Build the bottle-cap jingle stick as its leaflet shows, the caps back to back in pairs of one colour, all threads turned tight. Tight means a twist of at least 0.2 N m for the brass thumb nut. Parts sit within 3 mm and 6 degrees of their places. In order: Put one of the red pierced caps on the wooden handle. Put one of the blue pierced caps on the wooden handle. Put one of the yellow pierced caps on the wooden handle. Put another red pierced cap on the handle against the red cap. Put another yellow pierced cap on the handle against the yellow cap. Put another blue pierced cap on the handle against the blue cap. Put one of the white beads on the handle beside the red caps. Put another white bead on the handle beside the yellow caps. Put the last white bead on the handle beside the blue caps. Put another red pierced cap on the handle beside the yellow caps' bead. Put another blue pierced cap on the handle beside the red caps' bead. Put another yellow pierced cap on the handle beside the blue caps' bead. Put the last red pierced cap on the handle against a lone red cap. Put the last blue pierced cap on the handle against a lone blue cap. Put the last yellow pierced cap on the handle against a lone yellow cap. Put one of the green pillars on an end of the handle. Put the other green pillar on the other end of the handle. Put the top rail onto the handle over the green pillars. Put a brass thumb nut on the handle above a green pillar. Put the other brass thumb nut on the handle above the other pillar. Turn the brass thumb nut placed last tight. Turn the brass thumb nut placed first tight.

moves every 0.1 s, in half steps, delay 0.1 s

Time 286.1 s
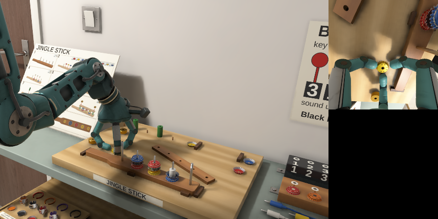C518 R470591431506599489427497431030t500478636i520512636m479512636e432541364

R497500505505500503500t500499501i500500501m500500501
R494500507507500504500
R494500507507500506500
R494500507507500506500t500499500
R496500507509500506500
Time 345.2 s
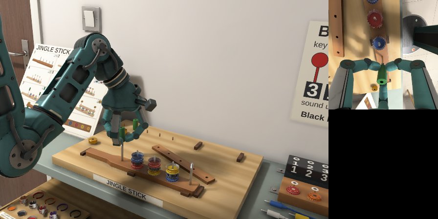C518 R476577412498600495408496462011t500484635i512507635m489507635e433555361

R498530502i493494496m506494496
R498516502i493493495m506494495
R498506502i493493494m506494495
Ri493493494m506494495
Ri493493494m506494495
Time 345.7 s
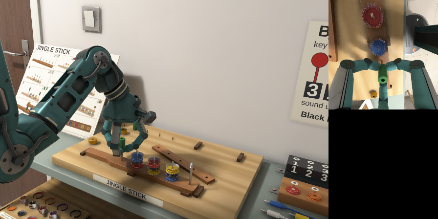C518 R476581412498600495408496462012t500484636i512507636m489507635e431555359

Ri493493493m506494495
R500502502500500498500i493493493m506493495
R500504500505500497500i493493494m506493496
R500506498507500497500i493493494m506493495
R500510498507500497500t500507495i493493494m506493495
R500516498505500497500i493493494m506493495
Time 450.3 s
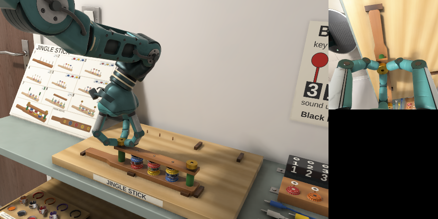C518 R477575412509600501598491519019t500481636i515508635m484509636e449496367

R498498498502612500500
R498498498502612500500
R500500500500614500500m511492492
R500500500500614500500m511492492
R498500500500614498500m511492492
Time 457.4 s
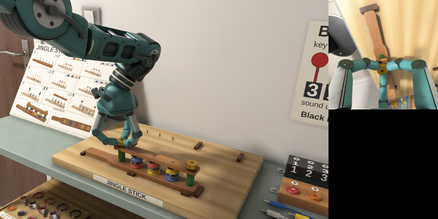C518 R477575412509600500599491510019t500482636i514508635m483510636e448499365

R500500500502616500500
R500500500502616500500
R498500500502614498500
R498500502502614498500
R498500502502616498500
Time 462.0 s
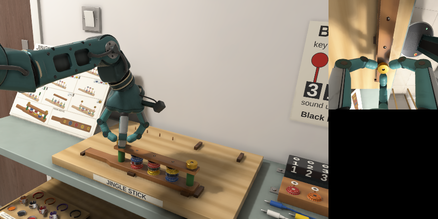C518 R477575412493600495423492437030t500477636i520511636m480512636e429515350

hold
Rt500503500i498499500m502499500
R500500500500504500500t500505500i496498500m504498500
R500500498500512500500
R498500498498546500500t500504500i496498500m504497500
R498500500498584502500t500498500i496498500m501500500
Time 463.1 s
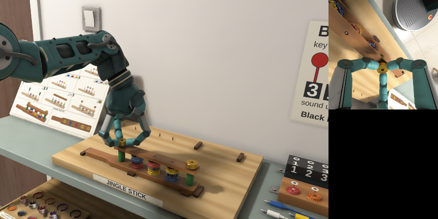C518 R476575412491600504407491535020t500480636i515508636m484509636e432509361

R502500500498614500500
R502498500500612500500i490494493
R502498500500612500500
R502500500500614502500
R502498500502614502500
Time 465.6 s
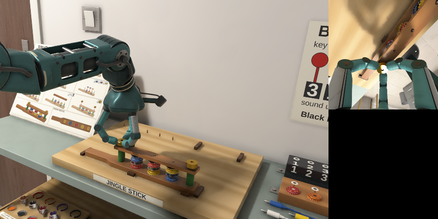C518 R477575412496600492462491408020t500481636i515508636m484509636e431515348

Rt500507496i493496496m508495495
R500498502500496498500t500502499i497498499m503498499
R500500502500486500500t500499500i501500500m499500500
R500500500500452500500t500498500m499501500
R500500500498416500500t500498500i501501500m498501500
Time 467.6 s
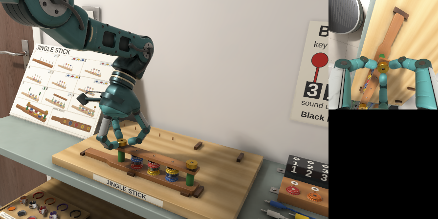C518 R477575412503600509541491591030t500476636i520512636m480512636e446493373

R498500500500386500500
R498500500500386498500
R500500500500388498500
R498500500498386498500
R500500500498386498500
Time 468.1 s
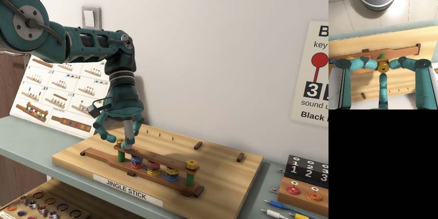C518 R477575412495600508443490582030t500476636i520512636m480512636e436504366

R498500500500388500500
R498500498500388500500
R500502498500386500500
R500502498500386500500
R500500498502386500500
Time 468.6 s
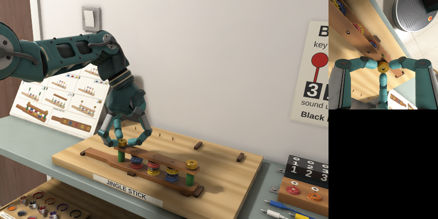C518 R477575412491600499401491492030t500476636i520512636m480512636e430513354

R500500498502394498500
R502500500500434498500
R502500500500474498500
R500500500500496500500
hold
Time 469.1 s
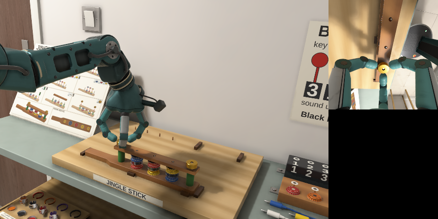C518 R477575412494600495423492436030t500476636i520512636m480512636e429515350

Rt500503500i498499500m502499500
R500498498500504500500t500505500i496498500m504498500
R500500498500514500500t500505500
R500500500500548502500t500504500i496498500m504498500
R500500500500584502500t500499500i496498500m500500499
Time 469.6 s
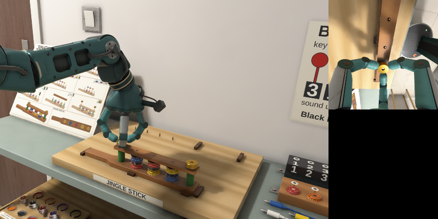C518 R477575412493600495418491443023t500481636i517510636m483510637e429514351

R500500500500604500500t500503497i494497496m507496495
R500502502498610500500t500509493i488493490m514492489
R502500502498614500500t500514491i483490486m519489485
R502500502500614500500i485491487
R502500500500614498500i485491488m518489486
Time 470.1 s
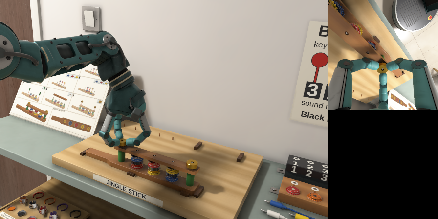C518 R477575412491600503407491535020t500481635i515508635m484510635e433508361

R500500500500614500500
R500500500500614502500
R502500500500612502500
R502500500500612502500
R500500498500614500500
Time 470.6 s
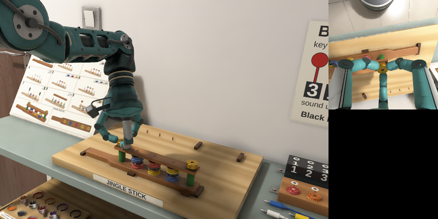C518 R477575413499600509482491598020t500481636i515508635m484509636e442497372

R500500498500614500500
R500500498500614502500
R502500498502614502500
R502500500502614500500
R500500500502614500500
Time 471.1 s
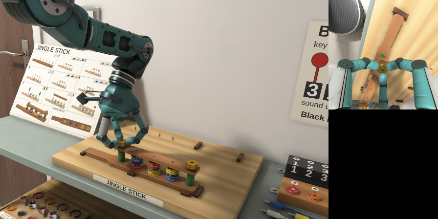C518 R477575412507600505575491566020t500481636i515508635m484509636e449493371

R500500500502614500500m517488486
R500500500502614500500t500513491m517488486
R500500500500614500500i485491488m517488486
R500500500500614500500t500513490i485491488m517488485
R500500500502614498500i485491488m517488485
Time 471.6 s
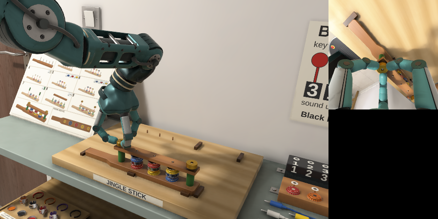C518 R477575412508600496595491469020t500481636i515508635m484509636e445504360

R500500500502616498500i485491488m517488485
R498500500500614498500i485491488m517488485
R500500500500614498500i485491488m517488485
R500500502500614498500i485491488m517488485
R500500502500614498500i485491488m517488485
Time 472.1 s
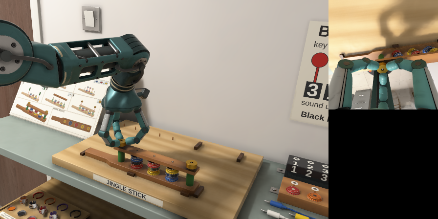C518 R477575412501600491522491403020t500481636i515508635m484509636e435512350

R500500502501606496500i485491488m517488485
R500500502501568496500i485491488m517487485
R500498502501528496500i485491488m517487485
Ri485491488m517487485
Ri485491488m517487485
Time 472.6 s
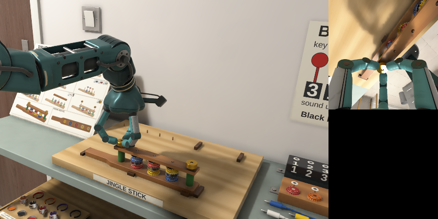C518 R477575412496600492462491408020t500481636i515508635m484509636e431515349

Rt500510493i489493491m513490489
R500500502500496498500t500504498i496497498m505496497
R500500502500488498500t500499500i501500500m500500501
R500500502500458498500t500498500m499501500
R500500502500426498500t500498500i502501500m498501500
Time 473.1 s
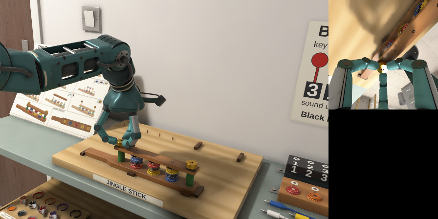C518 R477575412497600492474491404022t500480636i516509636m483510636e432514349

R500500502500406498500t500497500i502501500m497502500
R502500502500400500500t500497500i502501500m497502500
R502498500500400500500i502501499
R502498500500400500500
R502500500500400500500i502501500
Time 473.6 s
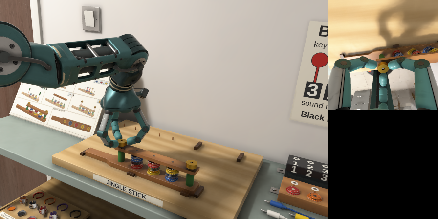C518 R477575412505600493558491419029t500476636i519511635m480512636e440510354

R502500500500400500500
R502498500500400500500
R500498502500398500500
R500500502500398500500i501500501
R500500500500400500500
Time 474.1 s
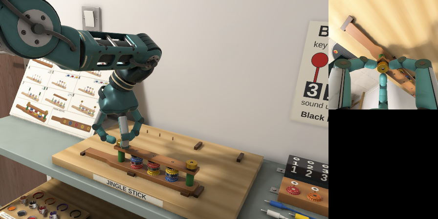C518 R477575412509600500600491497030t500476636i520512636m480512636e447500364

R500498500500400500500
R500498502500400500500
R500498502500400500500
R498500500498406500500
R498500500498440500500
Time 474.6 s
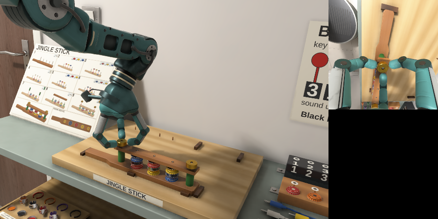C518 R477575412506600507564491576031t500476636i520512636m480512636e448492372

hold
R500500500500496500500
hold
hold
R500500500500504500500t500503500i498499500m502499500
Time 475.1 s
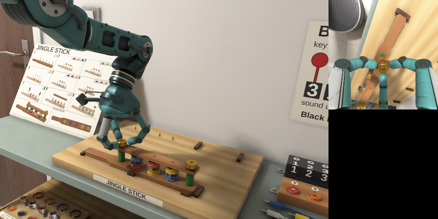C518 R477575412505600507556491583031t500476636i520512636m480512636e448492373

R500500502500514500500t500505500i496498500m504498500
R500500500500544500500
R500500500500574500500t500504500i496497500m504498500
R500500500500592500500t500498500i496497500m504498500
R502500500500598500500t500499500i499500500m501500500
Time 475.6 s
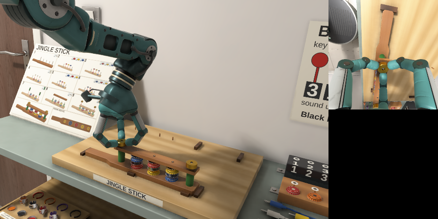C518 R477575412508600504587491548022t500480636i516509637m483510637e449493370

R500500498502600500500t500504497i493496495m507496495
R498500498502600500500t500512493i488493490m514492489
R498500500500600500500t500515490i483490485m518489484
R500500500500602500500t500512492i485491488m515491488
R500502498500602500500t500513491i483490486m517490486
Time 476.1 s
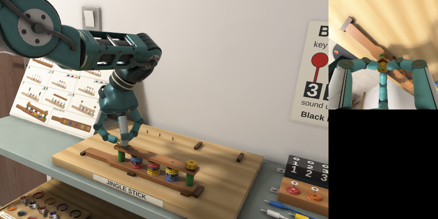C518 R477575412508600496591491460020t500481636i515509636m485509636e445504360

R500500498502596500500
R498500498502574500500
R500500500500488500500m517489486
R498502502498462500500
hold
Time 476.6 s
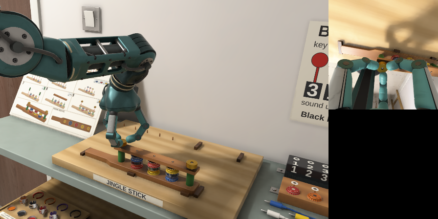C518 R478575412506600495575492435020t500480636i515509635m484509636e442507356

hold
Ri484490487m517489485
hold
R500502500500500500500
R500502502500504500500i484490487m517489485
R500502502498514500500m517489485
R498502502498522500500m517488485
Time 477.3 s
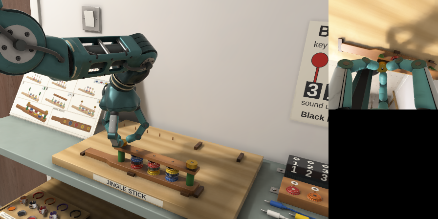C518 R478575412506600495573492432020t500480636i515509635m484509636e442507356

R498502502500530500500m517488485
R498502502500532500500m517488485
R498502502500524500500i485490488m517488485
Rt500514490i486491488m517488484
Ri486491488m517488484
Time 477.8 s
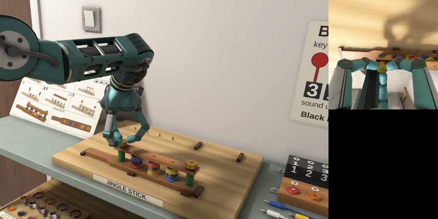C518 R478575412505600493557492418020t500480636i514508635m484509636e440509354

Ri486491488m517488484
Rt500512492i488492491m514490488
R498500502t500505497i495497497m506496496
Rt500499500i501500500m500500501
R498498502m499501500
R498496502t500498500i502501500m498501500
R498484502t500497500i502501500m497502500
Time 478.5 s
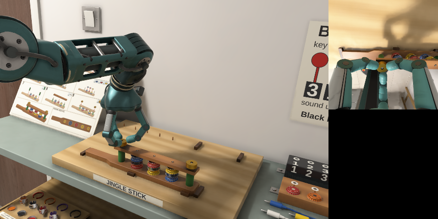C518 R477574412505600493556492418021t500479636i515509636m484509637e440509354

R498470498t500494500i506503500m495503500
R489452484502500500500t500490501i510506501m491505500
R478440467504500503500t500488505i514508506m487507505
R468432455505500505500t500485513i517510514m486508512
R467430451505500505500t500487514i511506513m487507514
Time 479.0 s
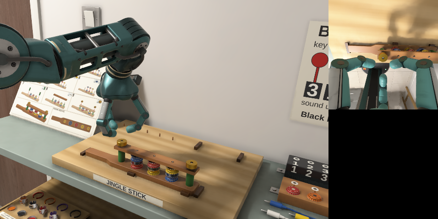C518 R474563408504600495556494418046t500467639i526515639m473516639e436513348

R470440455505500505500i508505509
R475452464503500505500i503502504
R482466476t500497502
R489478485502500502500t500500499
R495490493
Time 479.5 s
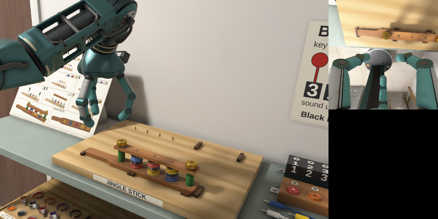C518 R467550399501600499557499418071t500456652i538522651m462522651e432516342

Rt500501499
hold
R500500500
hold
hold
